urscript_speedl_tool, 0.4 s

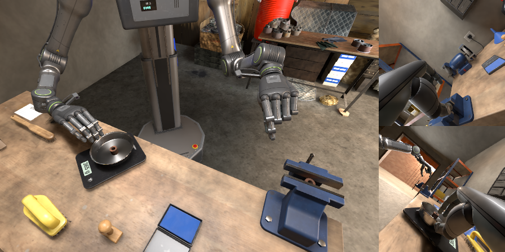R -344 508 462, 59 72 -37, 62 -70 -36, 25, tips 18 35 148, 25 77 149, 4 77 149, -15 77 145, -33 80 130. L 221 378 355, 9 79 -61, 27 56 78, 38, tips 18 -17 148, 18 -95 149, 7 -52 88, -11 -48 79, -25 -47 70. Camera 1463, 0 71 71, 100 1 0

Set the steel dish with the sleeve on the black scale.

speedl(in_tool([-0.002, 0.082, -0.138, 0.15, 0.01, 0.00]), a=5) # right
rq_move(137) # right
set_thumb([0.000, -0.039, 0.000]) # right
set_index([0.000, 0.038, 0.000]) # right
set_middle([0.000, 0.038, 0.000]) # right
set_ring([0.000, 0.039, 0.000]) # right
set_little([-0.001, 0.038, 0.000]) # right
speedl(in_tool([0.000, 0.000, 0.000, 0.00, 0.00, 0.00]), a=5) # left
rq_move(169) # left
set_thumb([0.000, 0.000, 0.000]) # left
set_index([0.000, 0.000, 0.000]) # left
set_middle([0.000, 0.000, 0.000]) # left
set_ring([0.000, 0.000, 0.000]) # left
set_little([0.000, 0.000, 0.000]) # left
